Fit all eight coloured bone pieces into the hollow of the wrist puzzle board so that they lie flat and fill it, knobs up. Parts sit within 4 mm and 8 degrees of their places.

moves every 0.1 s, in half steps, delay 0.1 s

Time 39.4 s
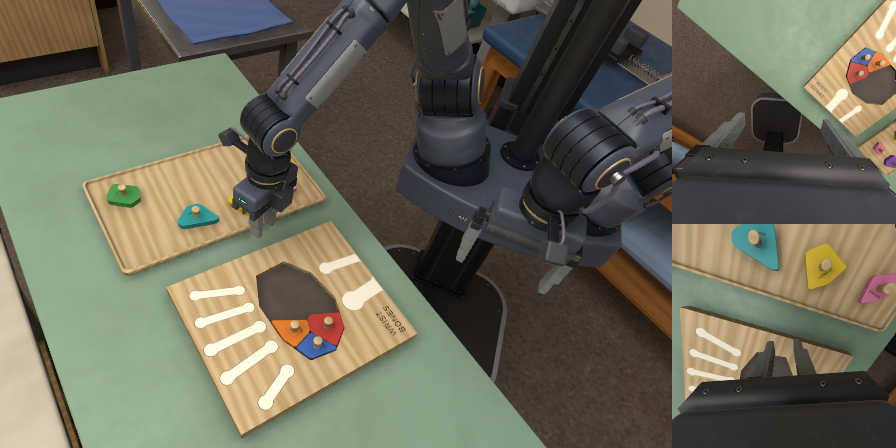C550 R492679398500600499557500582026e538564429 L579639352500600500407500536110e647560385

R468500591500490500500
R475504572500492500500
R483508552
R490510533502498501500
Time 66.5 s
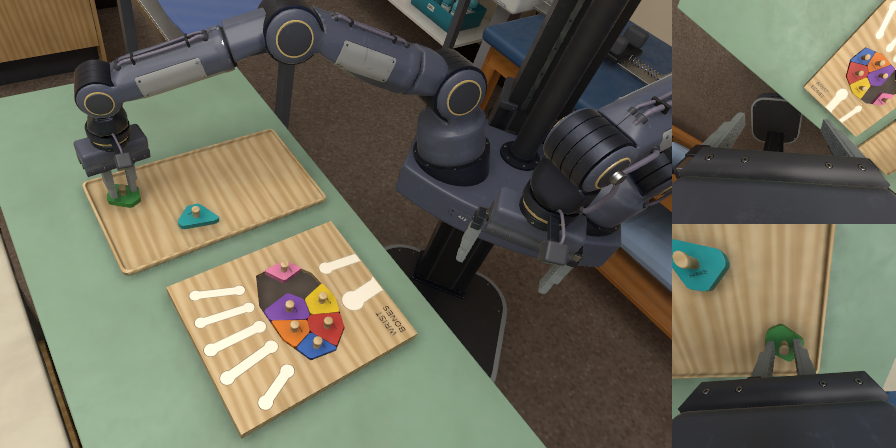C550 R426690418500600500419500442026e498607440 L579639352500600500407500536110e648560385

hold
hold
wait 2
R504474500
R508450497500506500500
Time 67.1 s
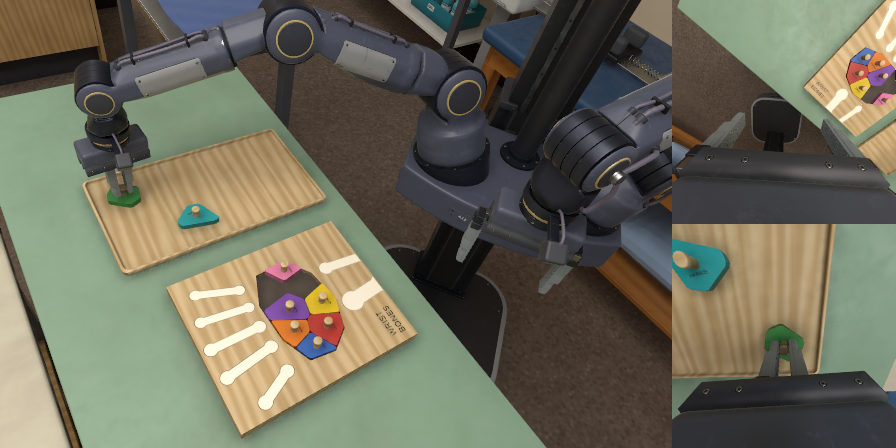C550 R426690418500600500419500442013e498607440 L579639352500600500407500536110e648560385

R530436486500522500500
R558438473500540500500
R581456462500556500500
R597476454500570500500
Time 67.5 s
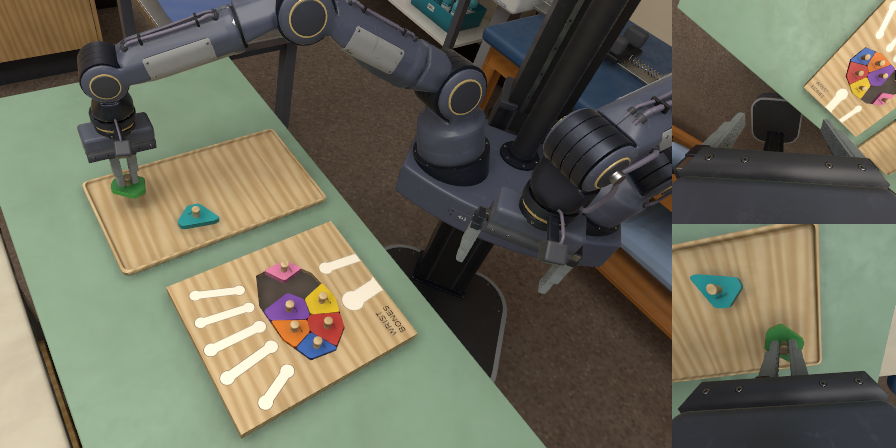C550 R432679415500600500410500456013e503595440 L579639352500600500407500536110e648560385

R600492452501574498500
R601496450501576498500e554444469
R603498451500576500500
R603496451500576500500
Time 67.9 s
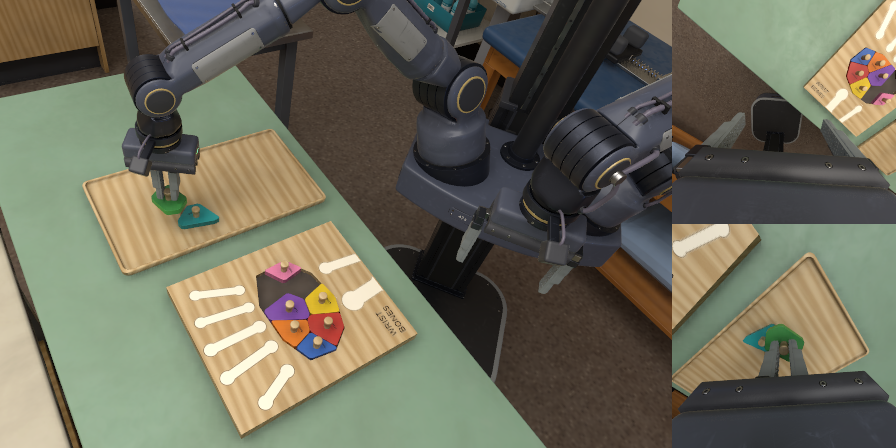C550 R454676404500600500400500509013e515579435 L579639352500600500407500536110e648560385

R602498453501574498500
R600498452500574500500
R604498449500578500500
R603496451500576500500
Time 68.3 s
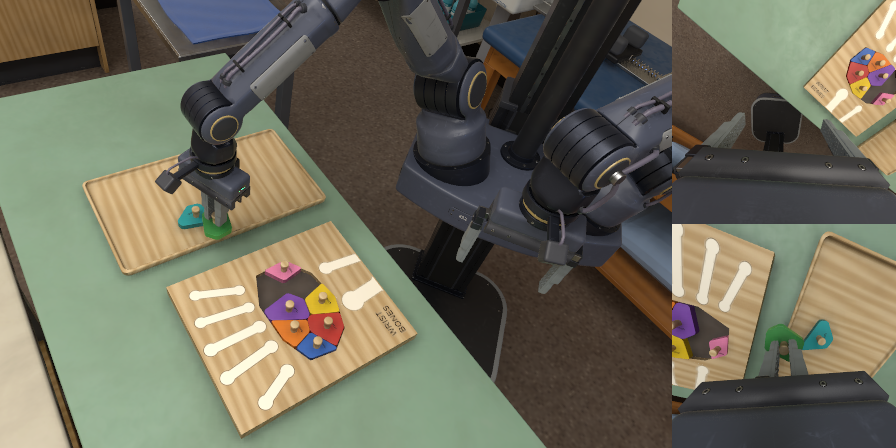C550 R476676393500600500421500562013e527570430 L579639352500600500407500536110e647560385

R603498451498576499500
R598498451498574499500
R595502454501570498500
R582508461501562498500
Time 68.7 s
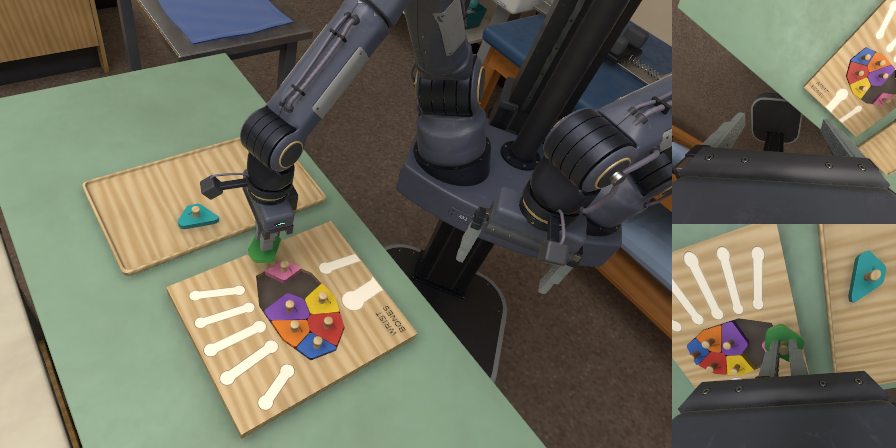C550 R498676382500600500467500594013e539565425 L579639352500600500407500536110e647560385

R562518471500548500500
R547526479500534500500
R528526489500520500500
R513520497
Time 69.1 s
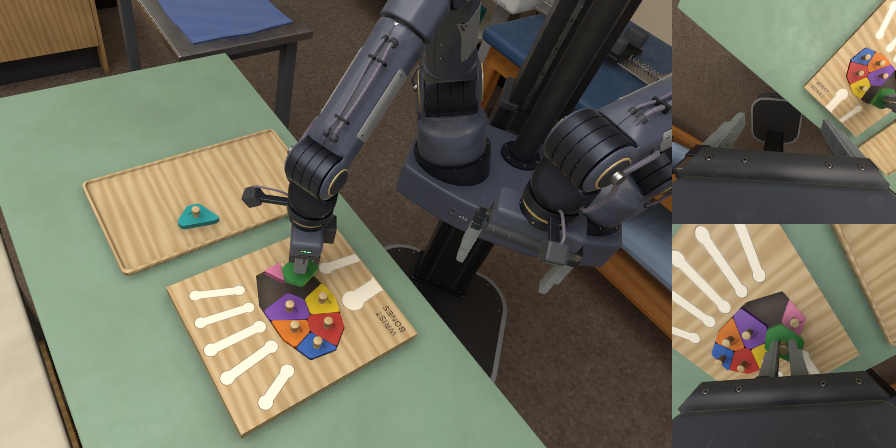C550 R512680375500600501504499600013e546565417 L580639352500600500407500536110e647560385

R504512500
R502506501
hold
R502500501500502500500
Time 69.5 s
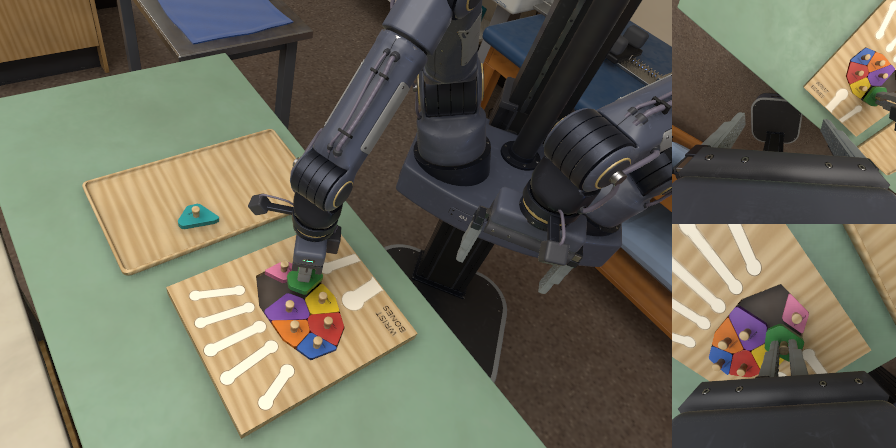C550 R513684374500600501508499600013e546566415 L579639352500600500407500536110e647560385

hold
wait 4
R501498503
hold
hold
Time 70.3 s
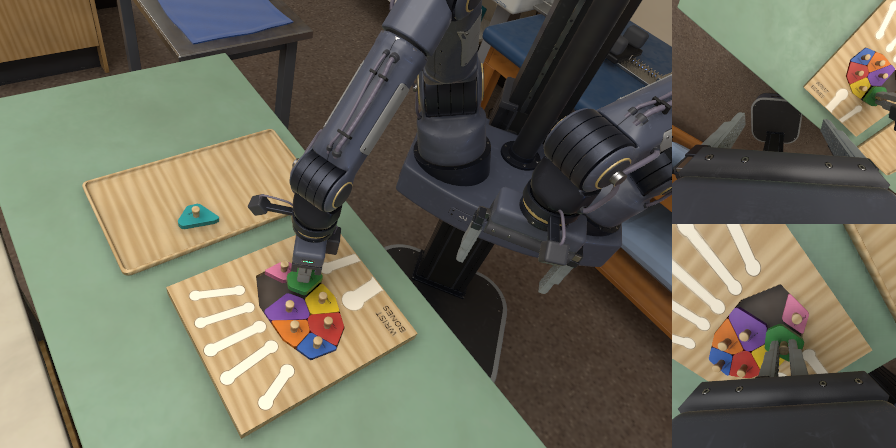C550 R513684374500600501509499600013e546566415 L580639352500600500407500536110e647560385

hold
R502502501
R500506500
R500508500
R502508501
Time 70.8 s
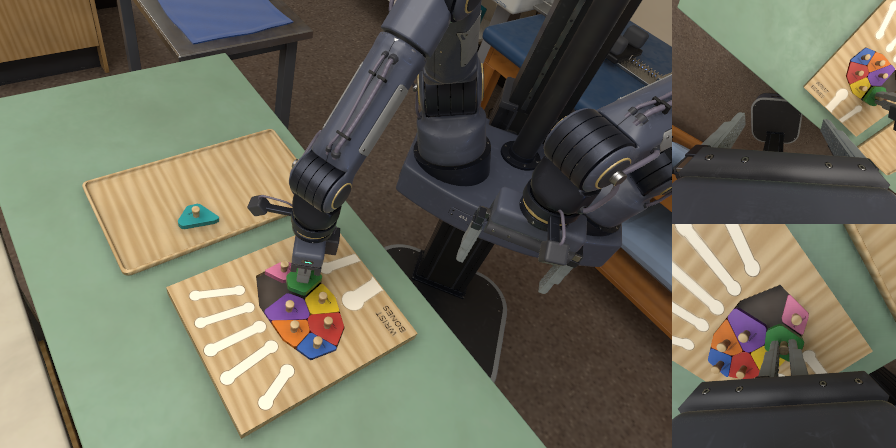C550 R513685375500600501509499600013e546567414 L580639352500600500407500536110e647560385

R504508502
R504508502
R502508501
R502508501
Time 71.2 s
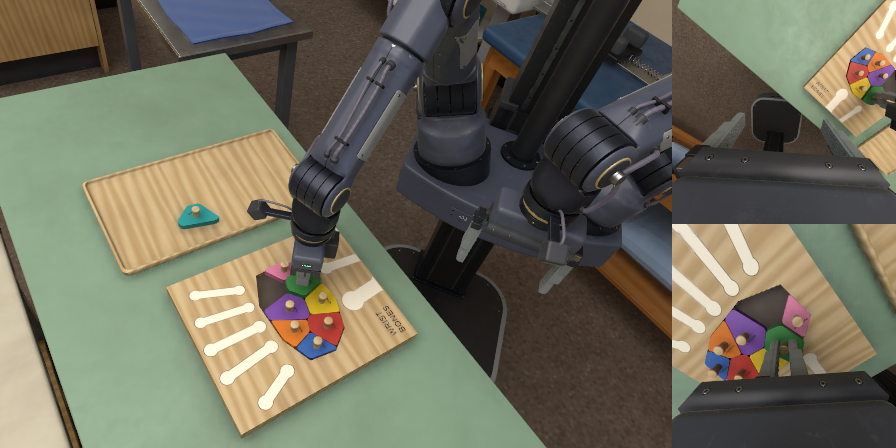C550 R513687374500600501509499600013e545568413 L579639352500600500407500536110e647560385

R501506503
R502502501
hold
hold
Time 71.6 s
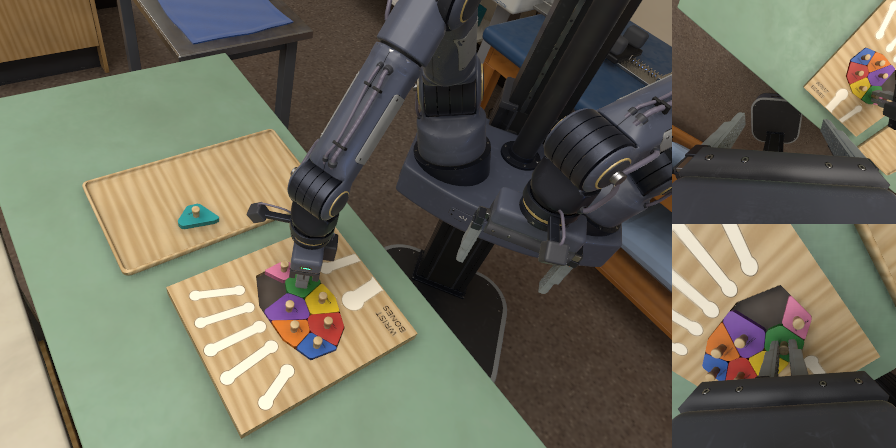C550 R513689374500600501509499600013e545569412 L579639352500600500407500536110e647560385

hold
R501498503499500502513
hold
hold
hold
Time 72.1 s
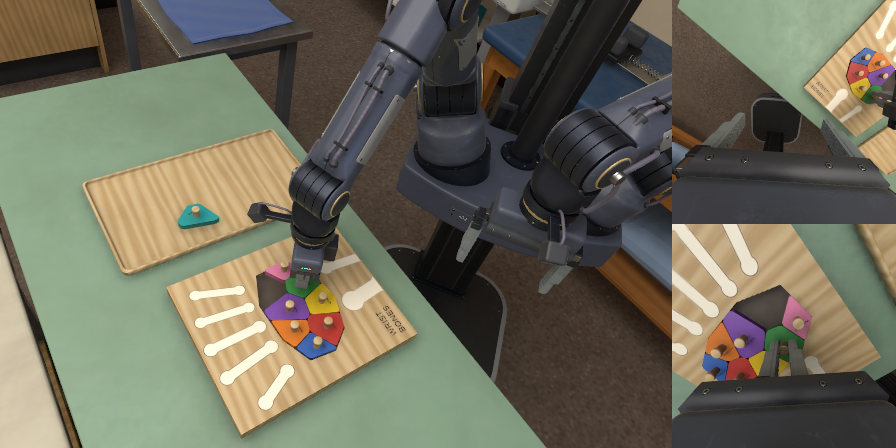C550 R513689374500600500509500600013e545569412 L579639352500600500407500536110e647560385

hold
hold
hold
hold
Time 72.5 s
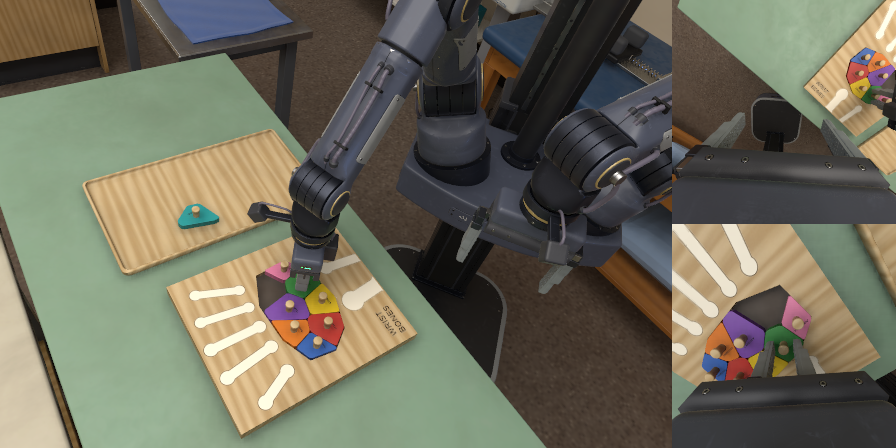C550 R513689375500600500509500600026e545569412 L579639352500600500407500536110e647560385

R502486501
R499462502500498500500
R479450516500482500500
R447456538500460500500
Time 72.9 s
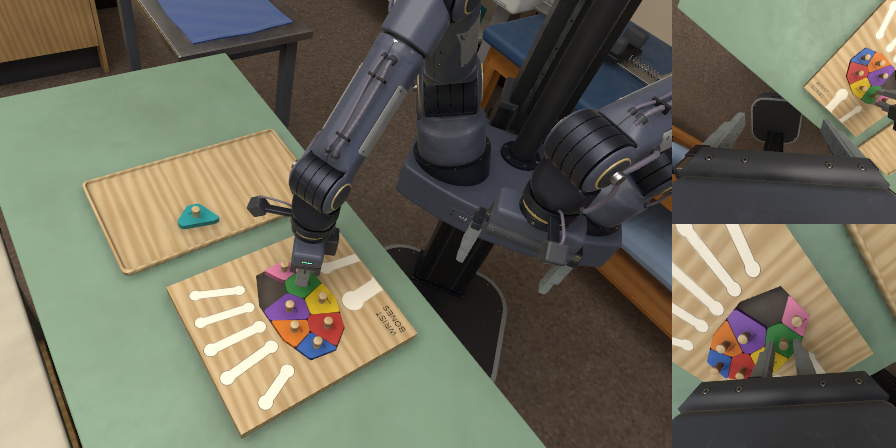C550 R512683375500600500506500600026e546567414 L580639352500600500407500536110e647560385

R419474558500440500500
R401488569500426500500
R393494576500420500500
R388496576500418500500
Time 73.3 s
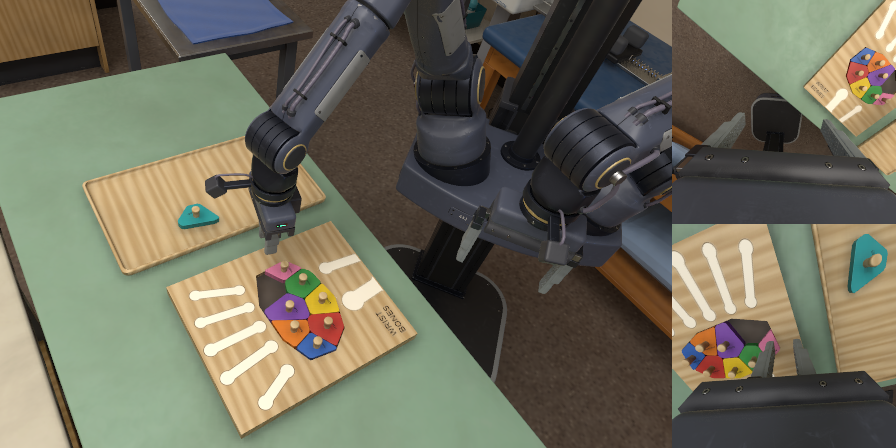C550 R493679388500600500459500591026e537566425 L579639352500600500407500536110e647560385

R397498571500422500500
R409500566500428500500
R422502557500438500500
R440504544499452502500
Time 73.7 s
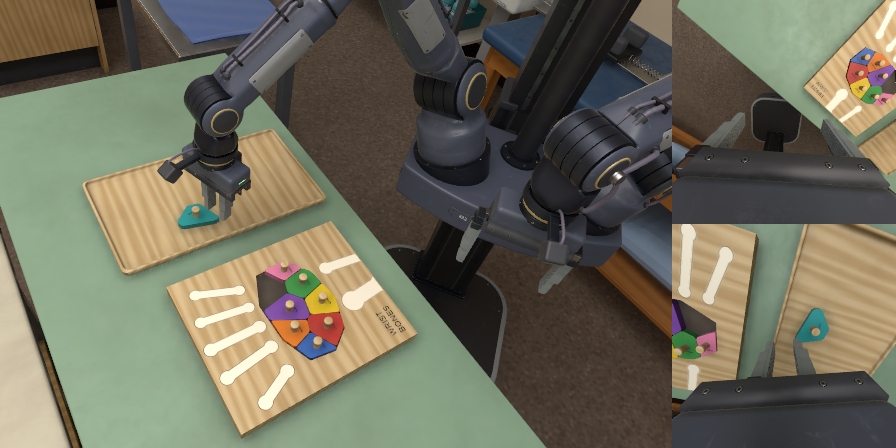C550 R471679403501600500417501556026e525571434 L579639352500600500407500536110e648560385

R455506531501466503500
R473508518502478501500
R487510512500488500500
R496506507
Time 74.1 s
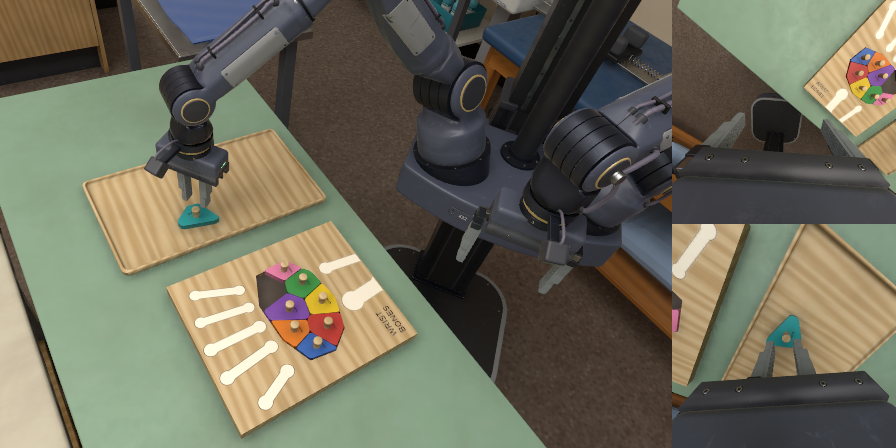C550 R462681408501600500406500535026e519575437 L579639352500600500407500536110e648560385

R501502503
hold
hold
hold
R502510501
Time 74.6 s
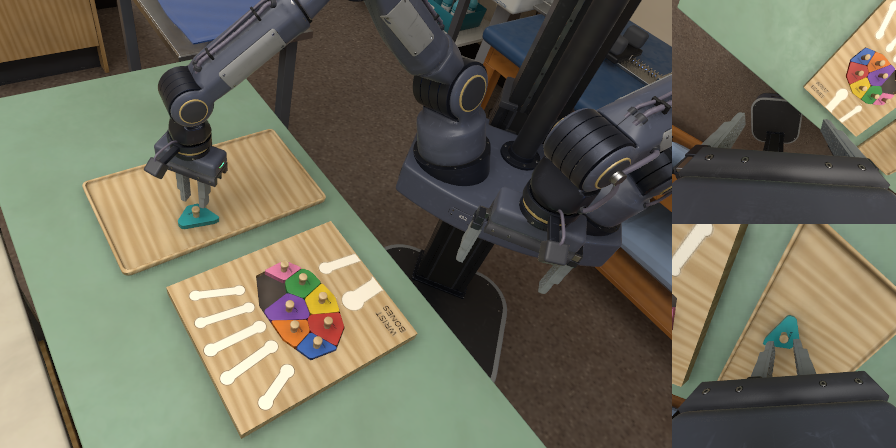C550 R462682409500600500406500535026e518576437 L579639352500600500407500536110e648560385

R502522501
R503530499
R503530499
R502524501
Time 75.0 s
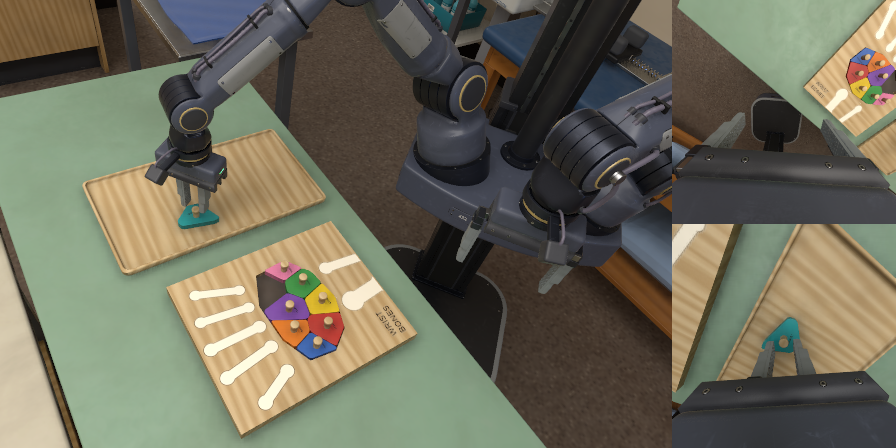C550 R462686409501600500406500535026e516578436 L579639352500600500407500536110e648560385

R504514502
R504504502
hold
R502498501
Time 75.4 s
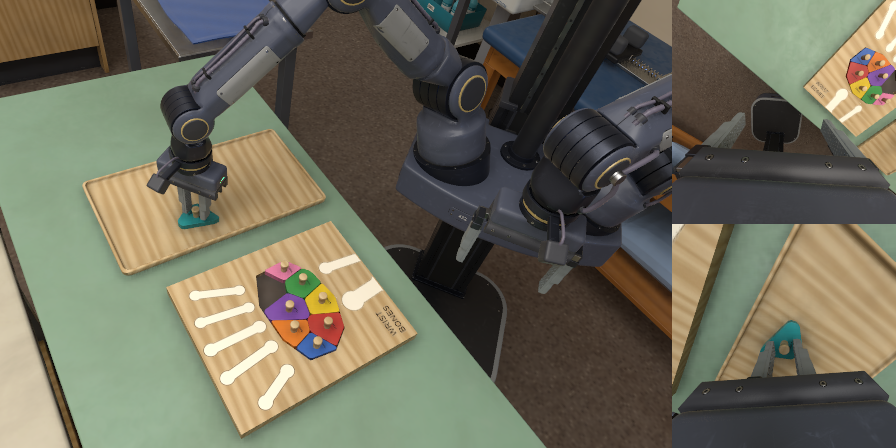C550 R462690409500600500406500535026e515580435 L579639352500600500407500536110e648560385

R502498501500498500474
hold
hold
hold
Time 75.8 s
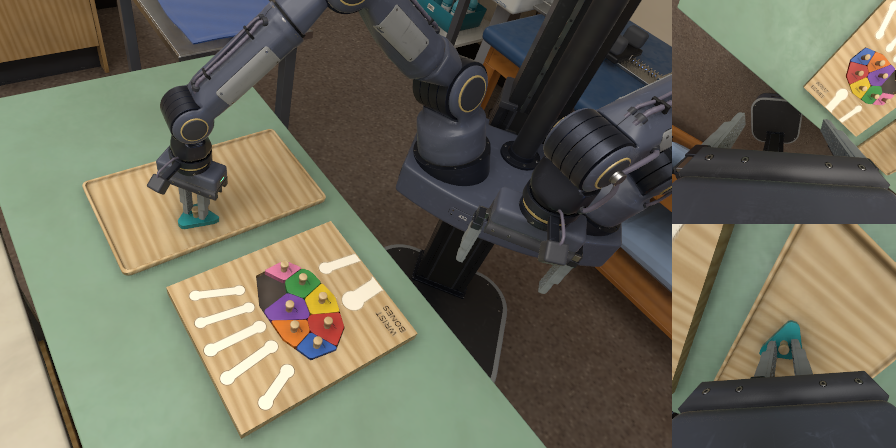C550 R462690409501600500406500534015e515580435 L579639352500600500407500536110e648560385

hold
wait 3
R503474499499502502500
R506450496499508502500
R521440484500526500500
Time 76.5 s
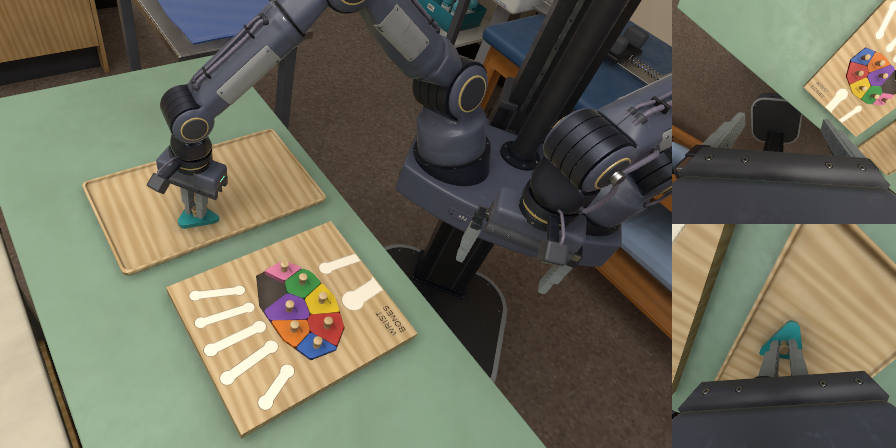C550 R462688409500600500406500534013e515579436 L579639352500600500407500536110e648560385

R537442467501544498500
R548460453500560500500
R555476445500572500500
R557490444500574500500
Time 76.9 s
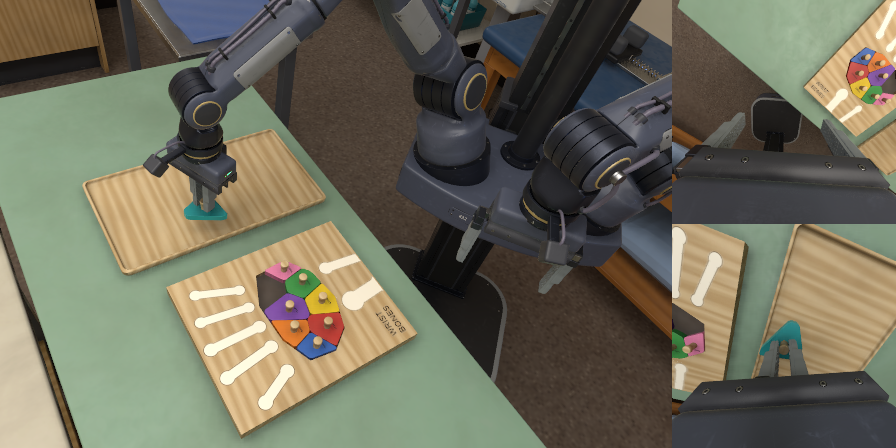C550 R468677402500600500421500562013e523572434 L579639352500600500407500536110e648560385

R557496444500574500500
R557498444500576500500
R559498445501576498500
R559498445500576500500e541498454
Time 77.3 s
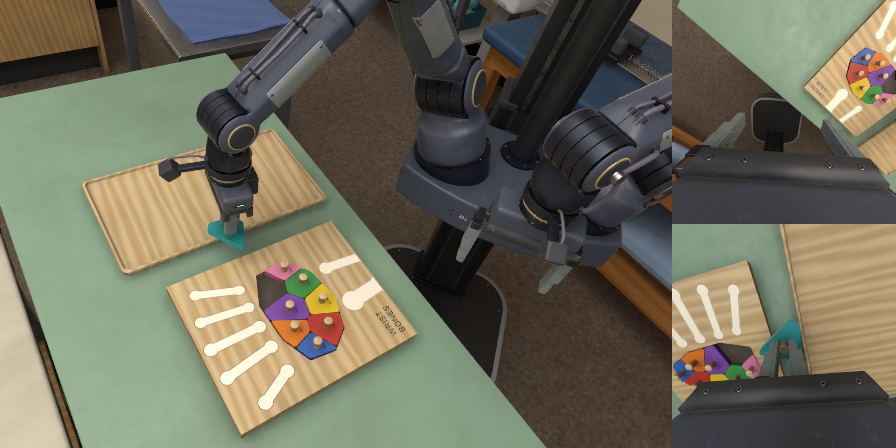C550 R481676389500600500467500594013e531569426 L579639352500600500407500536110e647560385

R556500445500574500500
R553504448500570500500
R547508454500562500500
R538518465498548499500
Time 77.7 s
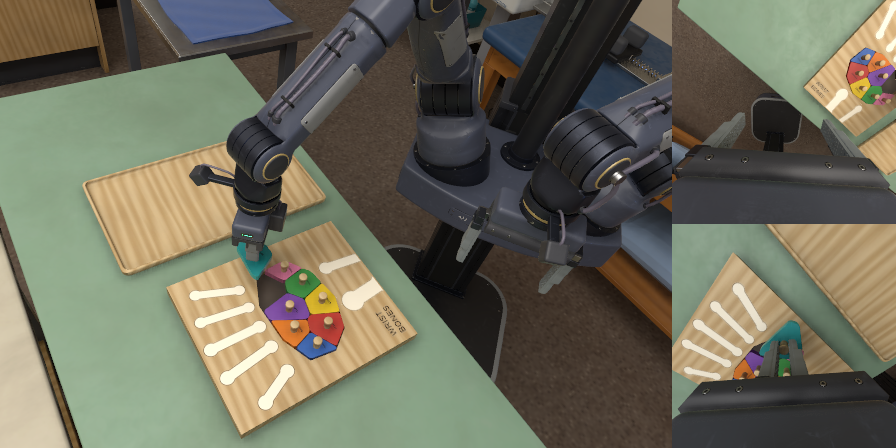C550 R492677377500600501522499598013e539569417 L579639352500600500407500536110e648560385

R530524472497536501500
R517524484499522502500
R510520494500512500500
R505512498
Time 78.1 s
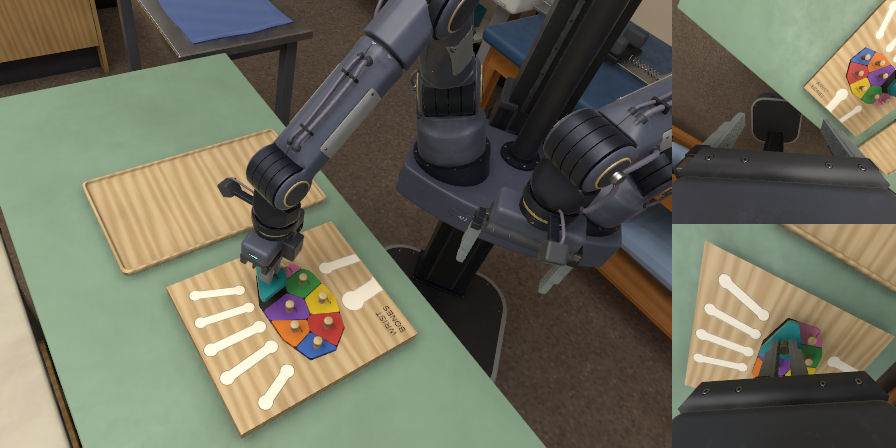C550 R499682371500600500548500588013e543571410 L579639352500600500407500536110e648560385

R503506499
hold
hold
hold
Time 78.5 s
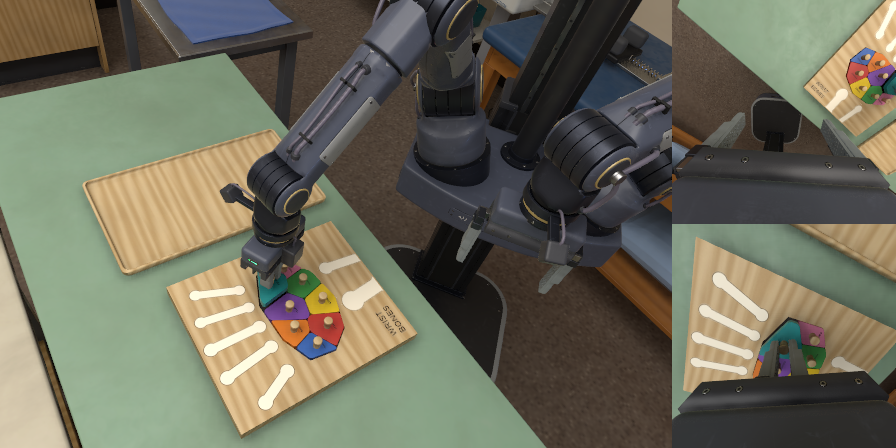C550 R499684370501600500550500587013e543573409 L579639352500600500407500536110e648560385

R501502503
R501506503
R502508501
R502508501
R502508501
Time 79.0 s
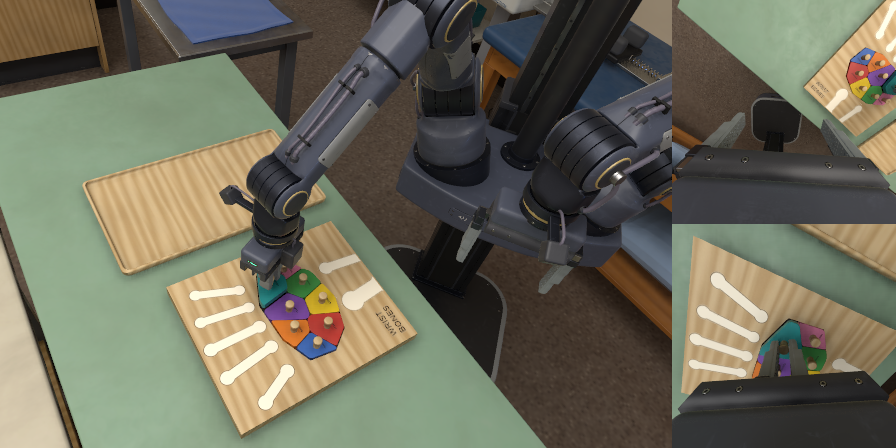C550 R499685370501600500550500587013e542573408 L579639352500600500407500536110e648560385

R502508501
R502508501
R502506501
R501506503
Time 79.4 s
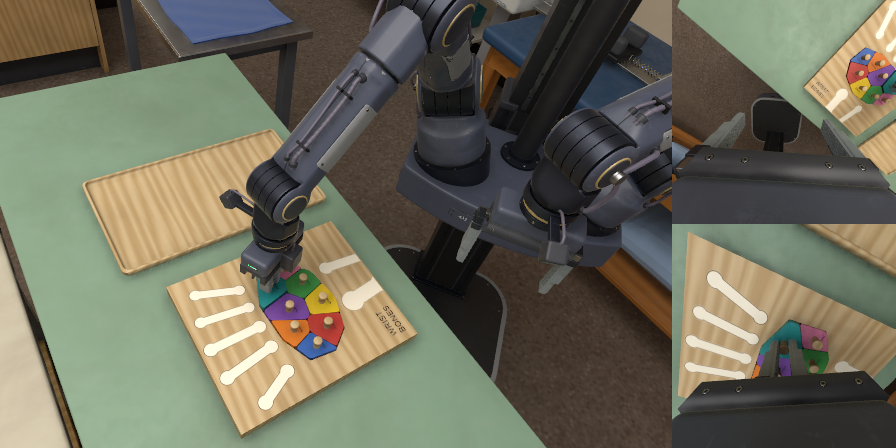C550 R499687370501600500550500587013e542574407 L580639352500600500407500536110e648560385

R501506503
hold
hold
R504500502
R504498500
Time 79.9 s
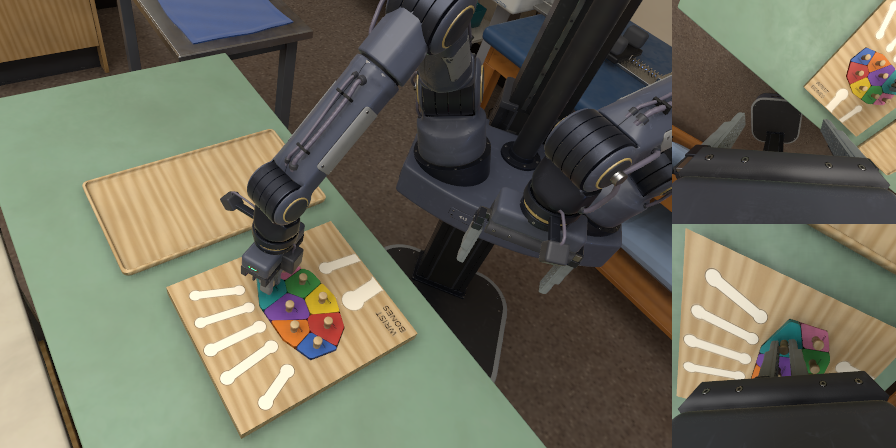C550 R499688370501600500550500587013e542575407 L580639352500600500407500536110e648560385

hold
R504500500
R504502502
hold
R501502503
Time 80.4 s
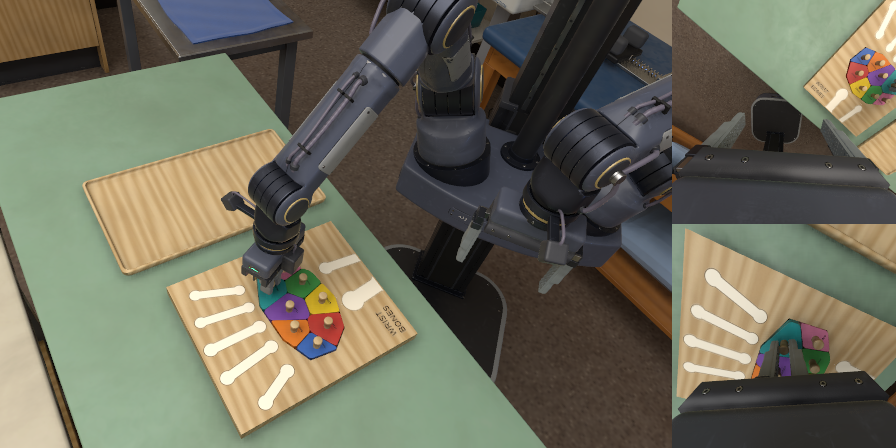C550 R499688370500600500550500587013e542574407 L579639352500600500407500536110e647560385

R501502503
R501502503
hold
hold
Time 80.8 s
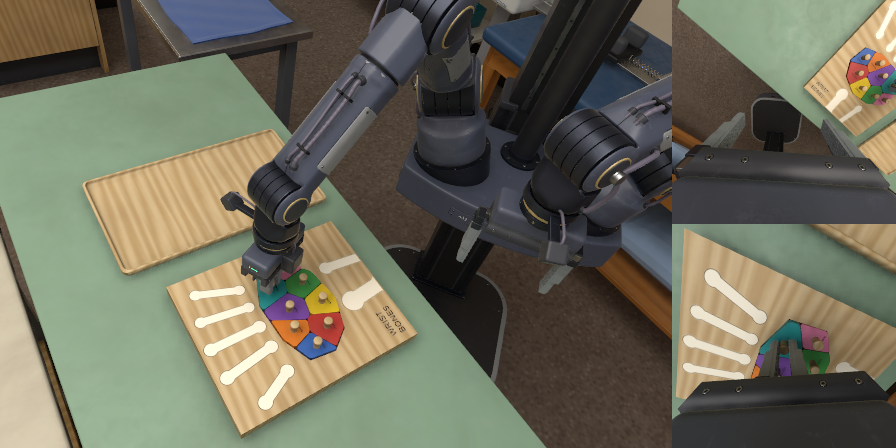C550 R499688370500600500550500587013e542575407 L580639352500600500407500536110e648560385

R501502503
R501504503
hold
R502504501
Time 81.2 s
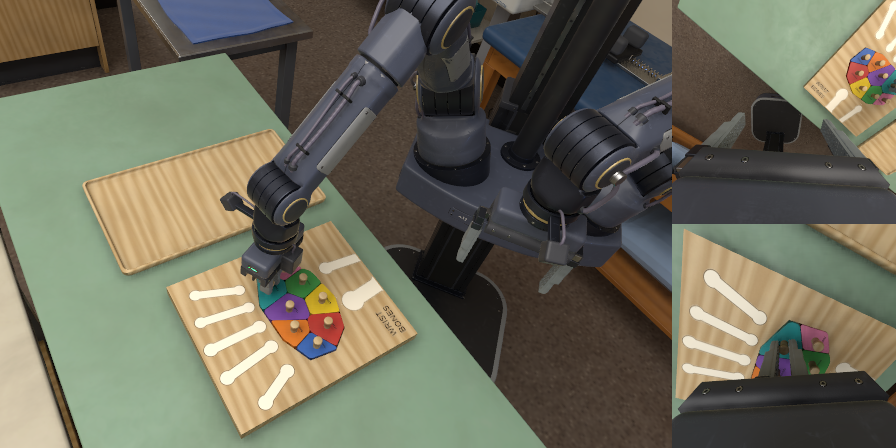C550 R499689370500600500550500587013e541575407 L580639352500600500407500536110e648560385

hold
hold
R504502502500500500513
hold
hold
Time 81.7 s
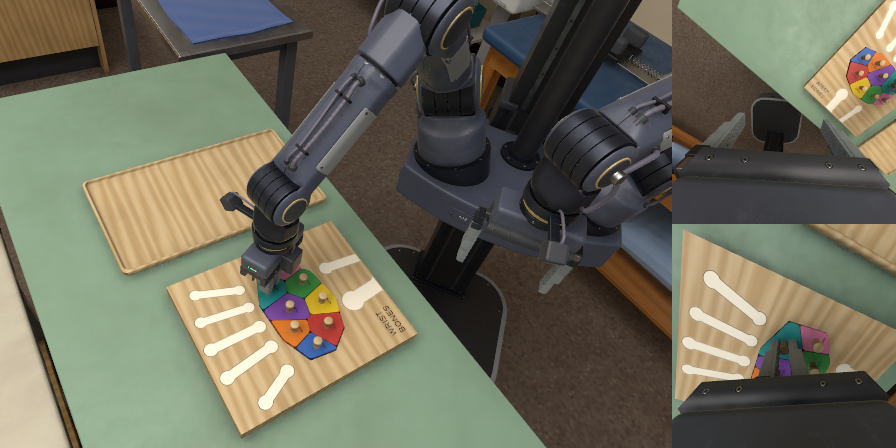C550 R499689370500600500550500587013e541575407 L580639352500600500407500536110e647560385

R502500501
R502488501
R502468501
R504448502
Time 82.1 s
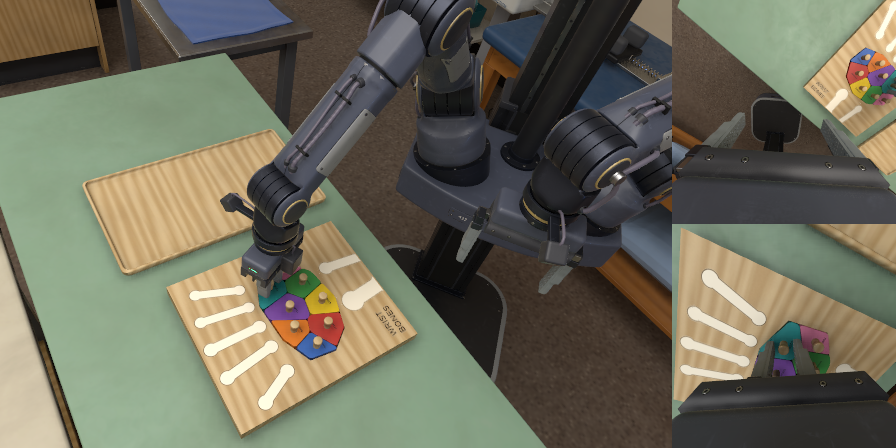C550 R499689370501600500550500587026e542575407 L579639352500600500407500536110e648560385

R504430504
R510420512502500501522
R518412518
R525414526500500500540
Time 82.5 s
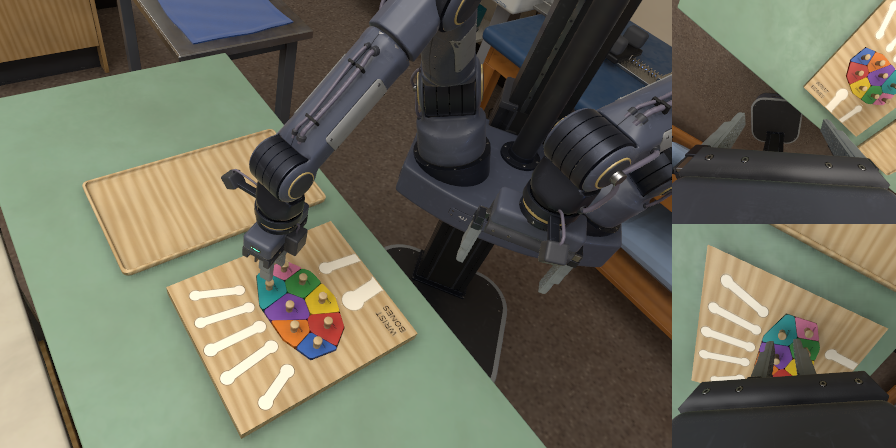C550 R500675371500600500550500587026e546568414 L579639352500600500407500536110e648560385

R530428533500500500540
R529448532500500500540
R525468526500500500535
R518484518
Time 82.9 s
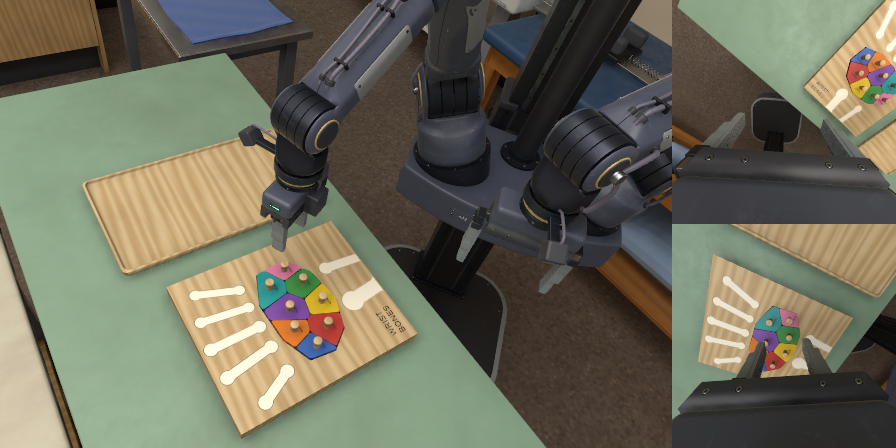C550 R505659378500600499550501587059e551559427 L580639352500600500407500536110e647560385

hold
hold
hold
hold
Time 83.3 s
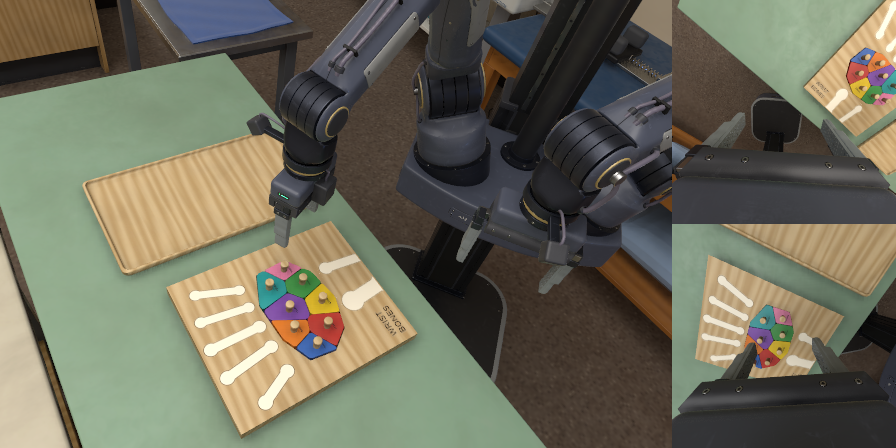C550 R507658380500600500550500587080e552558430 L579639352500600500407500536110e647560385

hold
hold
hold
hold
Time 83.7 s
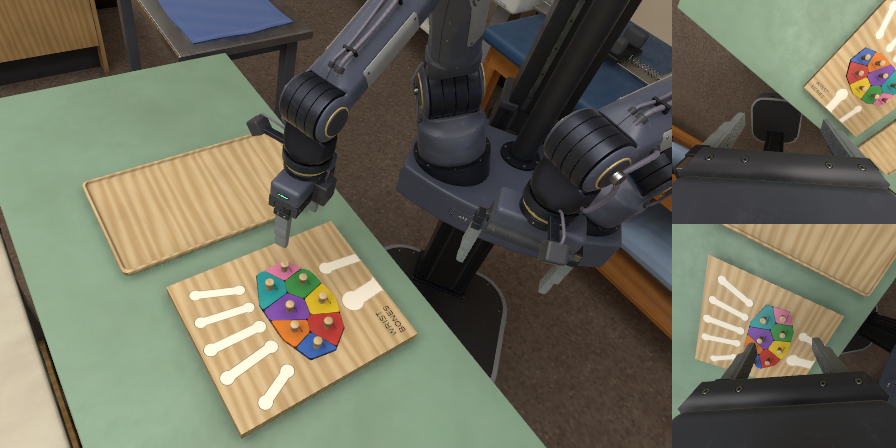C550 R507658380500600500550500587080e552558430 L579639352500600500407500536110e647560385

hold
hold
hold
hold
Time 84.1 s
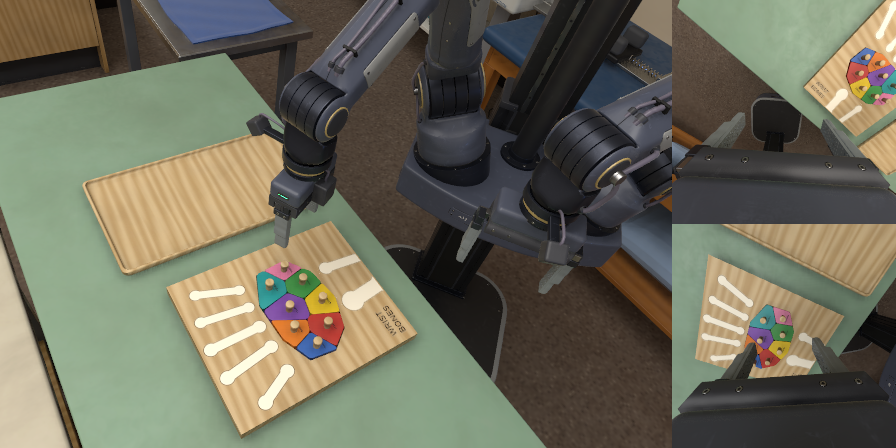C550 R507658380500600500550500587080e552558430 L579639352500600500407500536110e648560385

done
